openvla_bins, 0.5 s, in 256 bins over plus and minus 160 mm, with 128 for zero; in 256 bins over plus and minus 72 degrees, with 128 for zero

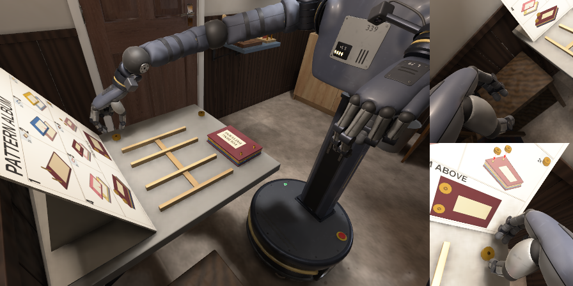R -318 -49 703, -3 79 61, -96 14 -24, 34, tips 15 23 125, 24 72 126, 6 71 125, -10 40 66, -21 39 60. L 226 -2 368, -4 79 61, 86 -29 42, 34, tips 15 -23 125, 24 -71 126, 6 -71 126, -10 -40 66, -21 -39 60. Base. Camera 451, 4 -79 -61

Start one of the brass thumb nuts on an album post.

131 143 139 128 128 129 91 128 128 128 128 128 128 128 128 128 128 128 128 128 128 128 128 128 128 128 128 128 89 128 128 128 128 128 128 128 128 128 128 128 128 128 128 128 128 128 128
